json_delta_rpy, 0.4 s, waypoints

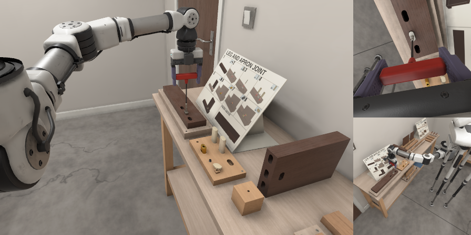R 821 232 202, 0 0 -100, 85 -53 0, 83. Base. Camera 274 -323 507, 57 64 -52, 74 -67 -2

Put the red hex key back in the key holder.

{"arm": {"position": {"x": -10.7, "y": -25.3, "z": 21.1}, "rotation": {"roll": -0.1, "pitch": -0.1, "yaw": -5.1}, "grip": 0.63}}
